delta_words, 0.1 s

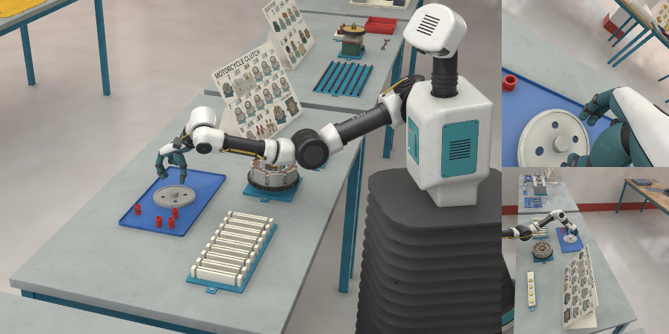R -223 984 1797, 0 100 0, -87 0 49, 47, tips 15 16 125, 23 78 125, 6 78 125, -10 40 66, -21 39 60. Base. Camera 1054, 0 47 88, 100 -1 0

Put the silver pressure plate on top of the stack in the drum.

R right 2 down 16 near 6 cw 2 close 11t500506500i500495500m500495500r500500500l500500500 B500500500
